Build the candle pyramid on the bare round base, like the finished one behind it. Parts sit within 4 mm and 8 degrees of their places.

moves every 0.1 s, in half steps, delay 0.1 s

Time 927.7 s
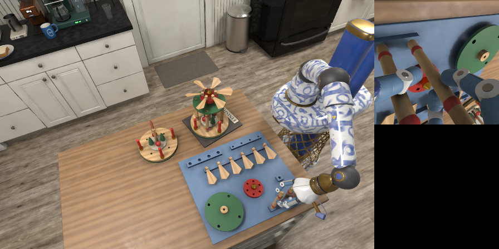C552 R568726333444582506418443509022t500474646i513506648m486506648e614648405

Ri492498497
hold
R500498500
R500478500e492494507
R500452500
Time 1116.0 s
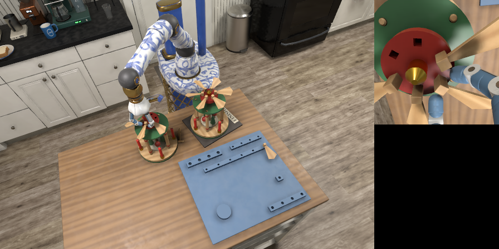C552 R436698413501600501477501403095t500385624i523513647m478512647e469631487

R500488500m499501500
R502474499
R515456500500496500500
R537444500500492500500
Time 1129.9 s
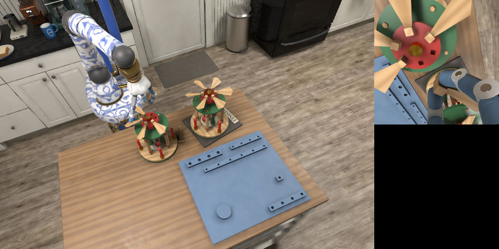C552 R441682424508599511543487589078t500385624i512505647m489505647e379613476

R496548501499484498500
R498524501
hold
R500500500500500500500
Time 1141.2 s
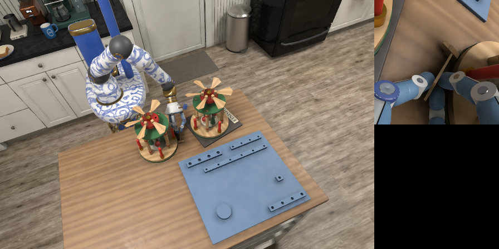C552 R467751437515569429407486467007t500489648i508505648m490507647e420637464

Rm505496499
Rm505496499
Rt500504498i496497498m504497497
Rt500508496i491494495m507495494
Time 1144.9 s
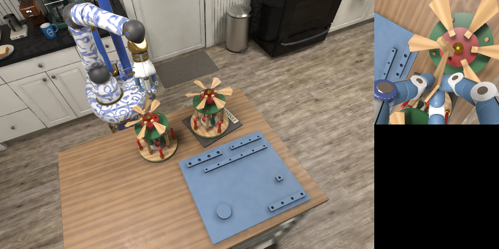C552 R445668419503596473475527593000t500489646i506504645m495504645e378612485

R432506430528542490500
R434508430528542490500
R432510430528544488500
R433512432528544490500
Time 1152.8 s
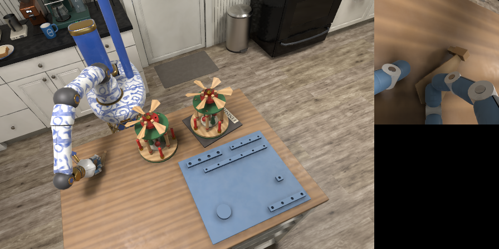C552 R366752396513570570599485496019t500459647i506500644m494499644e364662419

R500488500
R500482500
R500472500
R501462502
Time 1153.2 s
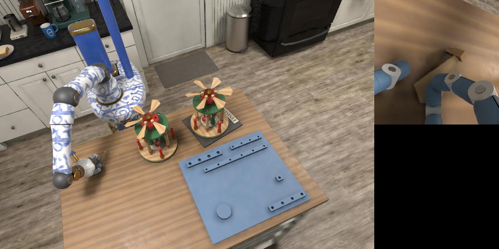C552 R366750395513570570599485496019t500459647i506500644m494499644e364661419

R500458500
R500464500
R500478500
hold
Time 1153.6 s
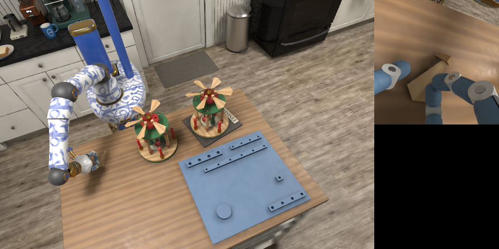C552 R366742395513570570599485496019t500459647i506500644m494499644e364656421

hold
hold
hold
Rt500490500i501504500m499505500
hold
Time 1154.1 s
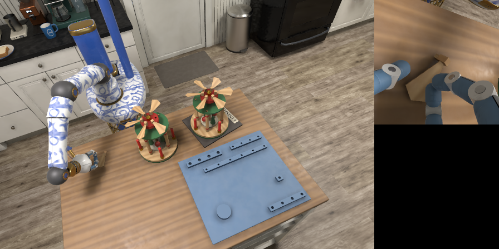C552 R366741396513570570599485496020t500459647i506500644m494499644e364656422

Rt500491500i501504500
Rt500491500i502503500m498503500
Rt500491500i503502500m498502500
Rt500491499m497502500
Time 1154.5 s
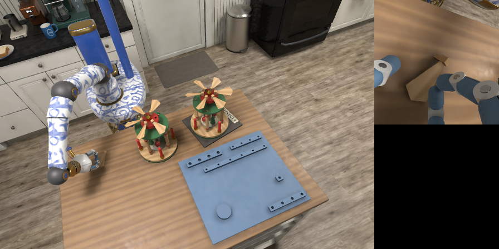C552 R366741396513570570599485496032t500446647i508505644m492504644e364656422

Rt500490499i503502500m497502500
Rt500490499i503502500m497502500
Rt500491498i503502500m497502500
Rt500491498i504502501m496503501
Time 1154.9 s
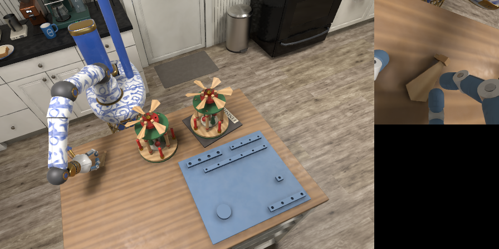C552 R366741396513570570599485496046t500434646i511507644m489506644e364656422

Rt500491498i504502501m496503501
Rt500491497i504502501m496503501
R500500500501500502500t500490498i508505502m492505502
R502496501498506509500t500491498i508505502m492504502
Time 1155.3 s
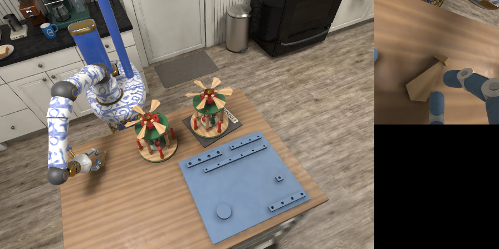C552 R366741396513570570599485496060t500423643i516509645m484509645e364656422

R506492505497512520500i506504501
R509490510496518530500t500494498
R512492513493524541500t500494498
R515496515491530548500t500494499
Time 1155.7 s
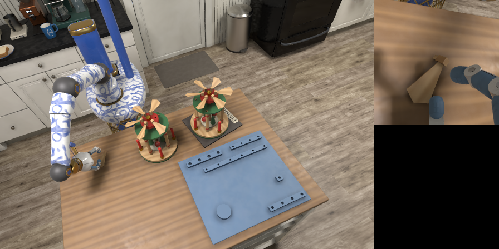C552 R368739397506574567598507483077t500413640i522513647m477513647e369650425

R517498514489532549500t500495499
R517500514487534548500t500495499
R514500513487534548500t500494498
R514500513485534548500t500494497
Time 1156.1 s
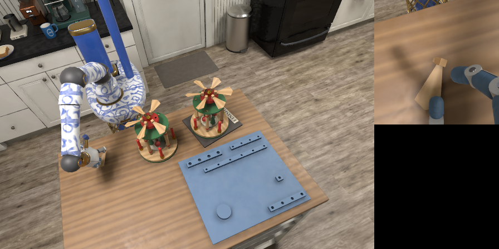C552 R370739400496579561586534461081t500407639i523513647m477513647e376645429

R514502513484534546500t500493497
R514502513482534545500t500494497e552484529
R512502513479536543500t500494497e552486529
R514502513477536542500t500493495
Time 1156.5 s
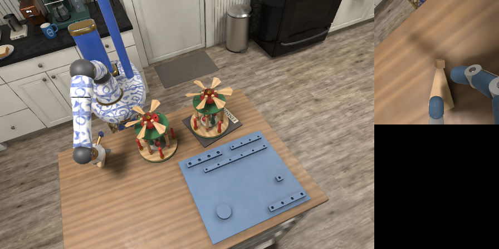C552 R373740402482583553557553437087t500398635i523513647m477513647e386641434

R512504513477536542500t500493495
R512504513477536542500t500493495
R512504513474536541500t500495496
R513506515472536539500t500494495
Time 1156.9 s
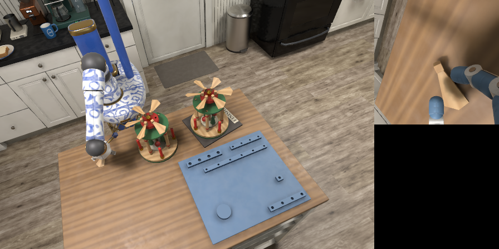C552 R375741405468584544516551415093t500389629i523513647m477513647e399639442

R511508516471536537500t500497497
R508512514471536536500
R506514513472532531500t500501501
R501514512478524523500t500501500
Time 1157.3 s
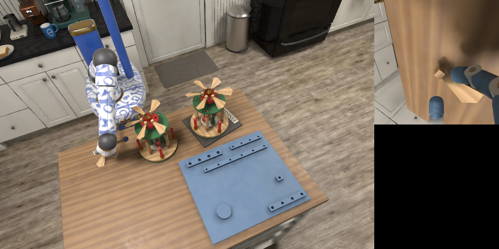C552 R377743407457583537485533407095t500386625i523513647m477513647e406639447

R498512509484516515500t500500499
R497506505492508509500t500498499
R500502500t500500501
hold
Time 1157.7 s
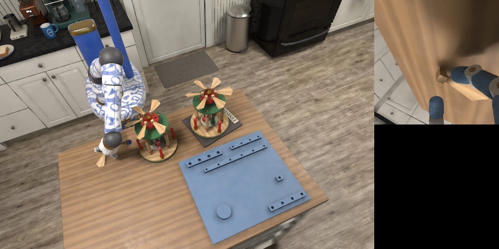C552 R376745409452581533472522406095t500387626i523513647m477513647e412640450

R500500500t500500501
R498500501
R487508504499498498500t500499499
R477520507499496496500
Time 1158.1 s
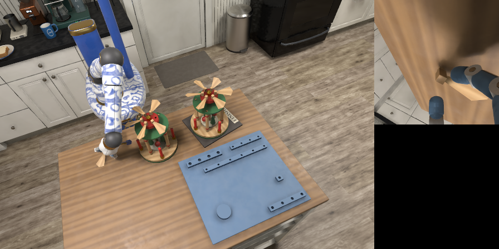C552 R376745409453582533473522406095t500387626i523513647m477513647e412640450

R476526511t500499499
R481524512
R490514507
hold
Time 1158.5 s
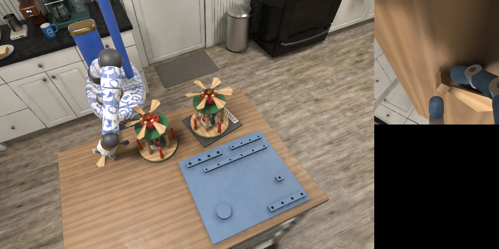C552 R372750411453582532475522406095t500386625i523513647m477513647e411641448

hold
R500500500
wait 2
Ri495497501m505497501
hold
Ri495497501m505497501
Ri494496500m507496500
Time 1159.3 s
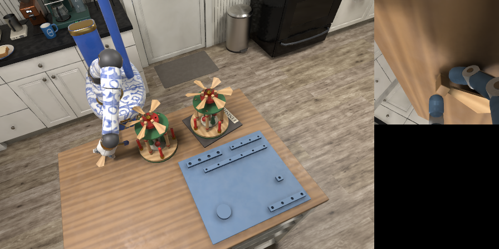C552 R372751411453582532475522406090t500386625i519511648m481511648e411641448

Ri493496499m508496499
Ri493495499m508496498
Ri492495498m509495497
Ri492495497m509495496
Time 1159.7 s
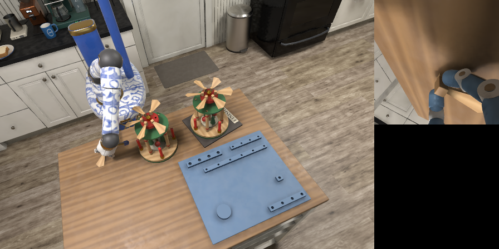C552 R372751411453582532475522406081t500385625i513508647m487507647e411641448

Ri491496496m510496496
Ri491498496m509498496
hold
Rm508500497
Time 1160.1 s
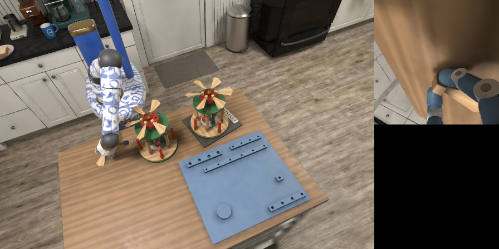C552 R372751411453582532475522406077t500386625i513504647m489504647e411641448

R498498501i491499497
R498490501
R500478500501498498500
R502454499504492493500
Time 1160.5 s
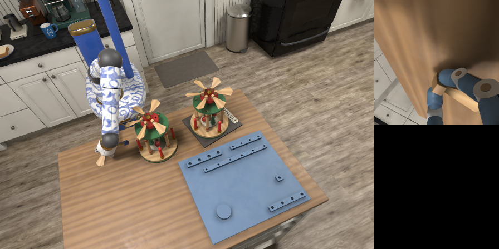C552 R371749411453582532475522406077t500386625i513504648m489504647e410640449

R500430500507484488500
R503406503509474481500e456438548
R507392504510464476500
R513384502511458474500
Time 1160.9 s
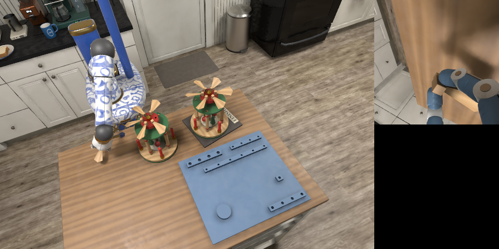C552 R372736411458585530488528405077t500385625i513504648m489504647e403631455

R518384503513456473500
R524388504513454473500
R533394505511450472500
R539400505509450473500
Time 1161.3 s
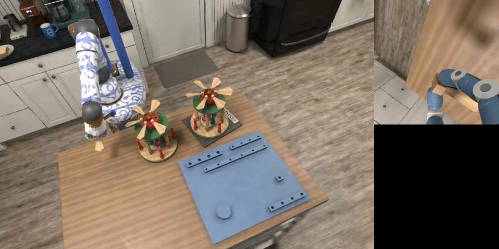C552 R376712412467591525525534409077t500385625i513504648m489504647e389618469

R548408507509450473500
R559418508507448473500
R567426510505448474500
R578438511503448474500
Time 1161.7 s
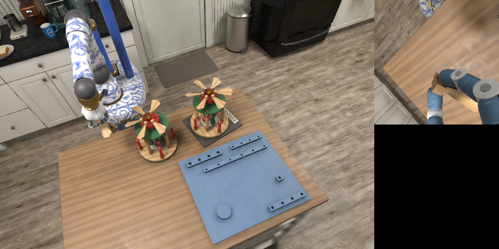C552 R386692413478596519563529428077t500385625i513504648m489504647e380613478

R585450513502446477500
R593464513500446477500
R598474515500448477500
R604484516497448476500
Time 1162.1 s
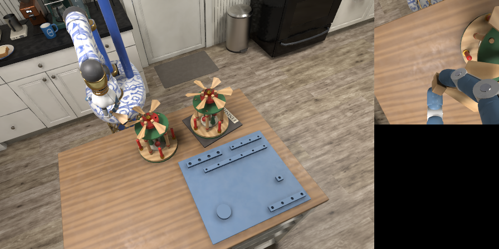C552 R405681415488598513590516459077t500385625i513504648m489504647e379612481

R608490515495448476500
R613500515494448479500
R611514516493452481500
R598536513491458484500
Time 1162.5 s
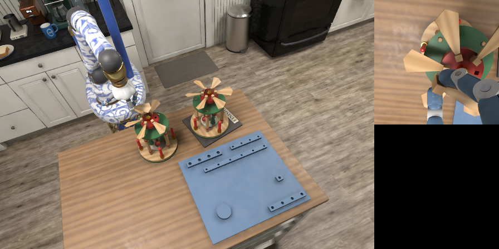C552 R431679418501600507600499502077t500386625i513504648m489504647e385614480

R577554509492466486500
R547556505495478489500
R520546503496488493500
R502526501
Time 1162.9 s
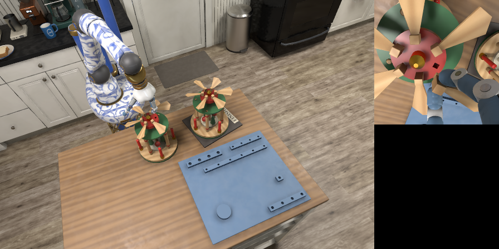C552 R446690420508600503597491524077t500386625i513504648m489504647e388615479

hold
hold
R498500499
hold
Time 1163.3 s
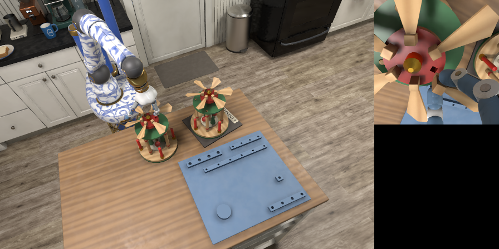C552 R446692420509600503596491525077t500386625i513504648m489504647e388615479

hold
R497510497504502501500
R494518493508502500500
R496514493506502498500
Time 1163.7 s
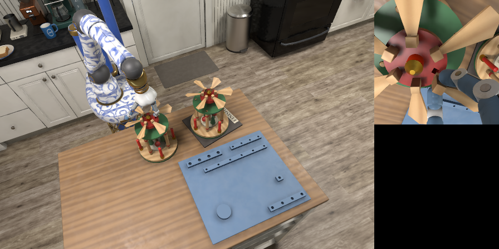C552 R445694419509599506597490524077t500386625i513504648m489504647e389615478

hold
hold
hold
hold
R500502500
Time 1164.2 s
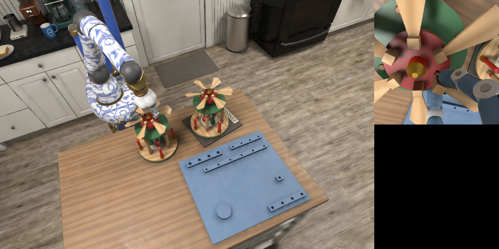C552 R445694419510599506597489523077t500386625i513504648m489504647e389615477

R501506502500498500500
R502508501
R502508499
R500508500
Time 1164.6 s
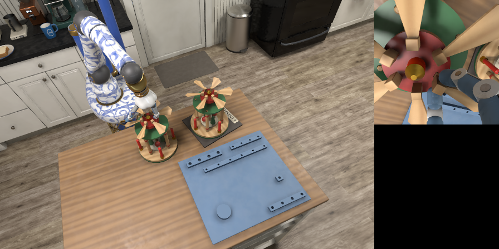C552 R445696419510599506596489524077t500386625i513504648m489504647e389616477

R500508500
R500508500
R500510500
hold
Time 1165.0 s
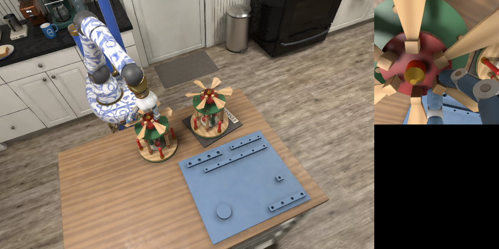C552 R445697419510599506596489524077t500386625i513504648m489504647e390616477

hold
hold
R499500502499494498500
R499500504499486498500e504500505
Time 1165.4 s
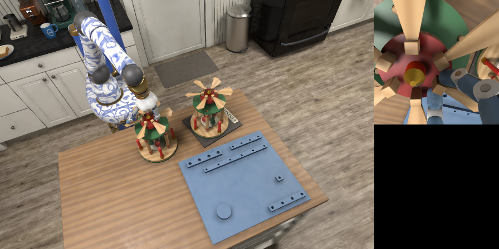C552 R445698419510599506596489526077t500386625i513504648m489504647e389616477

R499500504500484500500
R499500504501486502500
R499500502500492500500
hold
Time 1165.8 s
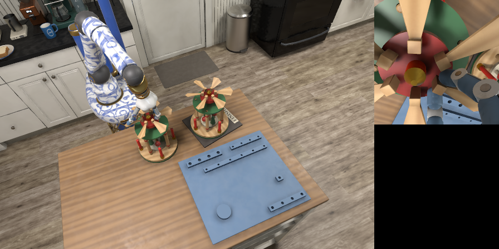C552 R445698420509599507593489535077t500386625i513505648m489504647e390616477

hold
hold
hold
R500498500500498500500
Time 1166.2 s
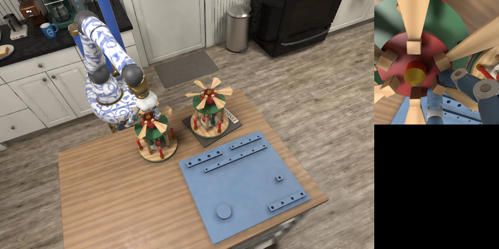C552 R445698420510599507593489535077t500386625i513505648m489504647e390616477

R498498501500494500500
R498500501500494500500
R498500501500494500500
hold
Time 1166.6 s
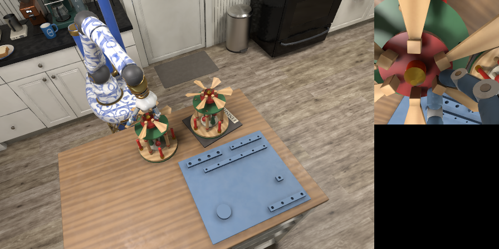C552 R445698420509599508592489539077t500386625i513505648m489504647e390616477

hold
hold
Ri505503500m495503500
hold
Rt500499499i505503499m495503499
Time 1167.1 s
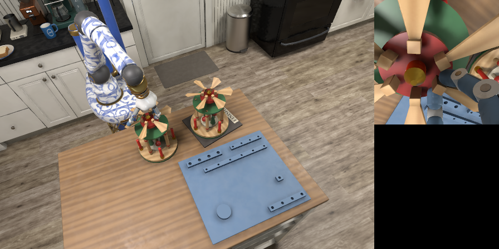C552 R445698420509599508591489539078t500386625i513505648m488504647e390616477

Ri505503499m495503499
Ri505504499m495504499
Ri506505500m494505500
Ri504504500m494505501
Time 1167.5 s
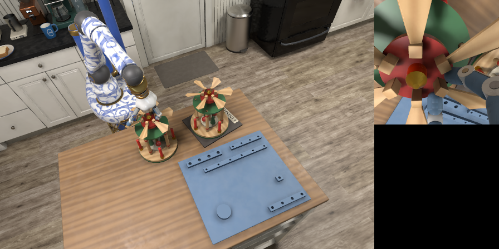C552 R445698420509599508591489539088t500385624i519509647m482508646e390616477

Ri502503500
Rt500500501m498502501
hold
Rt500501501
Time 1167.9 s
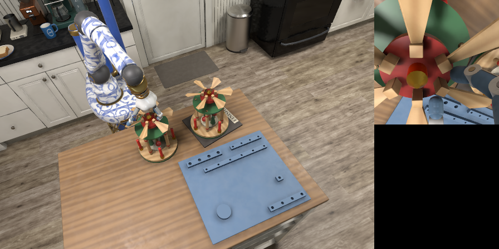C552 R445698420509599508591489539096t500385625i523513647m477513647e390616477

Rt500501501
Rt500500501
Rt500499500
R500496500
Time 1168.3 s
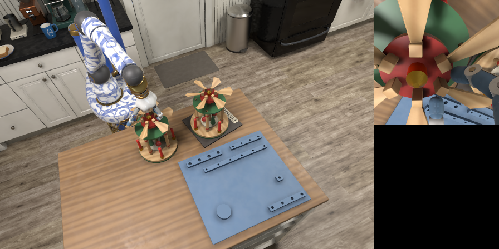C552 R445698420509599508591489539096t500386626i523513647m477513647e390616477

R498478501t500501501
R495456504t500501501
R480440516t500499500
R462436534
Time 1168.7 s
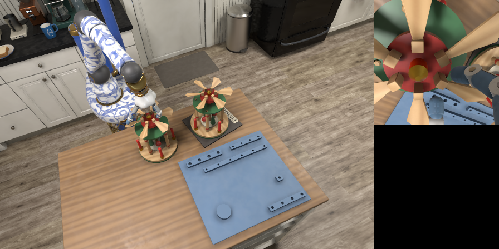C552 R444693420509599508591489539095t500386626i523513647m477513647e389615478

R441450556
R426470569t500501501
R420484575t500499500
R418490578
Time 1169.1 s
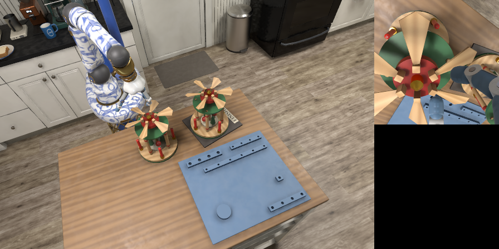C552 R433683431510599507591488539096t500385625i523513647m477513647e375611488

R420492577
R424492574
R438494559t500499499
R456496542t500499500
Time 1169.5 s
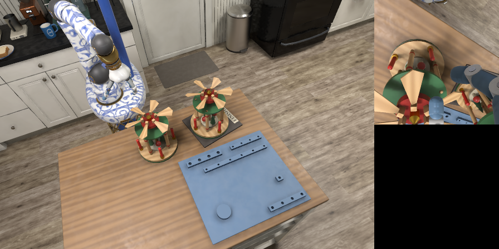C552 R415681449510599507591488539096t500385625i523513647m477513647e352612505

R477500521
hold
Rt500501501
Rt500499500
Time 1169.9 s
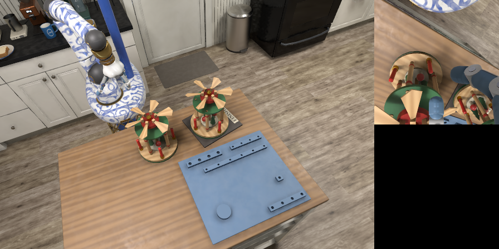C552 R411681453510599507591488539096t500385624i523513647m477513647e349613508

hold
Rt500500501
hold
Rt500502502
hold
Rt500499500
